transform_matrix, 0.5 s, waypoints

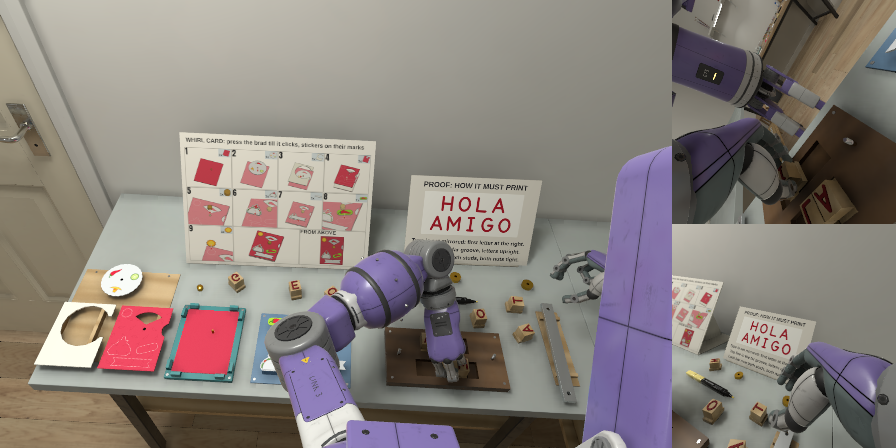R 544 -211 130, 6 49 -87, 98 14 14, 36, tips 15 21 125, 24 72 125, 6 72 125, -10 41 66. L 405 20 50, 0 -41 -91, 100 -2 1, 21, tips 15 -29 124, 24 -65 125, 6 -65 125, -10 -43 56. Base. Camera -17 260 894, 67 -1 -74, 4 -100 5
right matrix: -0.187 0.981 0.057 0.544 0.863 0.137 0.486 -0.211 0.469 0.140 -0.872 0.130; gripper: 0.036; thumb: 0.015 0.021 0.125; index: 0.024 0.072 0.125; middle: 0.006 0.072 0.125; ring: -0.010 0.041 0.066
left matrix: 0.017 1.000 0.001 0.405 0.910 -0.016 -0.413 0.020 -0.413 0.008 -0.911 0.050; gripper: 0.021; thumb: 0.015 -0.029 0.124; index: 0.024 -0.065 0.125; middle: 0.006 -0.065 0.125; ring: -0.010 -0.043 0.056
base: 0.000 0.000 0.000

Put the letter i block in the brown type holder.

right matrix: -0.188 0.981 0.057 0.544 0.863 0.137 0.486 -0.210 0.468 0.140 -0.872 0.130; thumb: 0.015 0.020 0.125
left matrix: 0.022 1.000 0.003 0.405 0.911 -0.018 -0.413 0.020 -0.413 0.012 -0.911 0.037; gripper: 0.006; thumb: 0.016 -0.044 0.120; index: 0.023 -0.058 0.123; middle: 0.006 -0.057 0.122; ring: -0.010 -0.042 0.056
